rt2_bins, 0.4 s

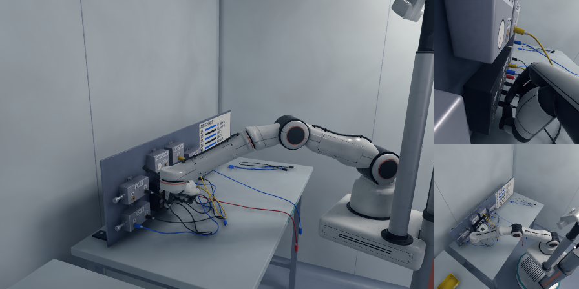R 704 406 895, 50 -6 -87, 19 -97 17, 0, tips 22 54 153, 26 80 157, 9 64 89, -14 61 79, -31 60 72. Base. Camera -225 1230 1471, 62 -74 -26, -77 -64 1

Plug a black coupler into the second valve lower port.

0 128 128 128 128 128 128 255 128 128 128 128 128 128 128 128 128 128 128 128 128 128 128 128 128 128
